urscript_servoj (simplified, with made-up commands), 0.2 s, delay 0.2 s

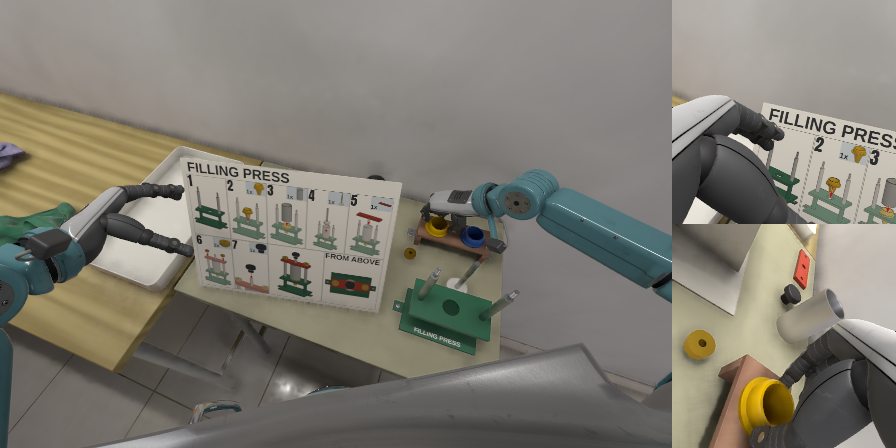R joints 17 57 -33 102 59 -44 -23, 451 -318 64, 13 -12 -98, 71 71 1, 25, tips 15 18 124, 15 72 125, 6 44 71. L joints -1 27 4 138 45 -69 53, 413 178 257, 20 -73 -65, -97 -22 -5, 96, tips 15 12 123, 21 -106 124, 4 -106 125. Torso joints 398. Base. Camera 111 -13 623, 56 -10 -82, -18 -98 0
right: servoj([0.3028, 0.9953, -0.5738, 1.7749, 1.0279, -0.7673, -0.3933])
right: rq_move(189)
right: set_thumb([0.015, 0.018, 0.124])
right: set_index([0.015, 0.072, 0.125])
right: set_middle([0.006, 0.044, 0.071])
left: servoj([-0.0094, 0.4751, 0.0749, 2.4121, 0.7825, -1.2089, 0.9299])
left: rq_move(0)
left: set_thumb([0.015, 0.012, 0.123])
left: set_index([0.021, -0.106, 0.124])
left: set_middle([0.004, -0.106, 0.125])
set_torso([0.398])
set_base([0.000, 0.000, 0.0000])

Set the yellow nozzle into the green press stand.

right: servoj([0.3348, 1.0532, -0.5501, 1.8514, 1.0865, -0.8360, -0.3754])
right: rq_move(228)
right: set_thumb([0.016, 0.035, 0.121])
right: set_index([0.017, 0.056, 0.121])
right: set_middle([0.006, 0.044, 0.066])
